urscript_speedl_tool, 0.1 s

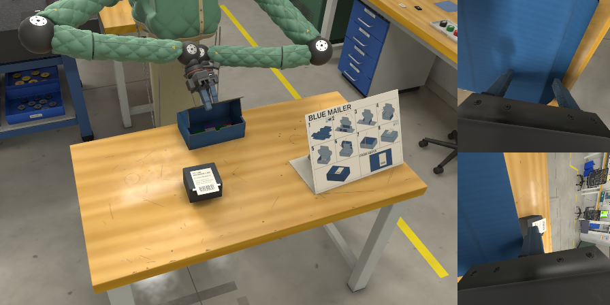R -39 945 1250, 38 66 -65, 32 -76 -57, 0. L -26 1074 1448, 28 69 -67, -26 73 64, 80. Base. Camera 1177, 3 68 73, 100 -4 0

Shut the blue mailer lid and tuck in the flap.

speedl(in_tool([0.072, 0.005, -0.002, -0.27, -0.29, 0.21]), a=5) # right
rq_move(255) # right
speedl(in_tool([0.000, 0.000, 0.000, 0.00, 0.00, 0.00]), a=5) # left
rq_move(69) # left
set_base([0.000, 0.000, 0.00])
